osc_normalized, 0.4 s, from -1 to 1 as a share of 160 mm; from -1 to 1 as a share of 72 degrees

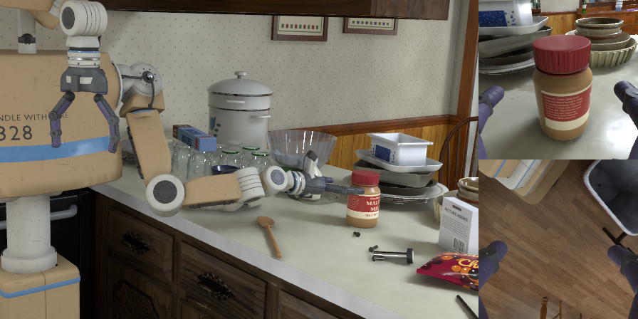R 299 -1 289, 0 0 -100, 79 61 0, 100, tips 0 -59 146, 0 58 147. L 324 739 115, 17 98 -13, 98 -17 0, 110, tips 0 64 146, 0 -63 147. Camera 1432 -561 527, -75 63 -21, 64 77 4

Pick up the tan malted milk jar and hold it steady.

[0.001, 0.002, 0.000, 0.000, 0.000, 0.000, -0.59, 0.000, 0.000, 0.000, 0.000, 0.000, 0.000, 0.086, 0.303, -0.256, 0.033, -0.001, 0.002, -0.74, 0.000, 0.000, 0.000, 0.000, 0.000, 0.000]
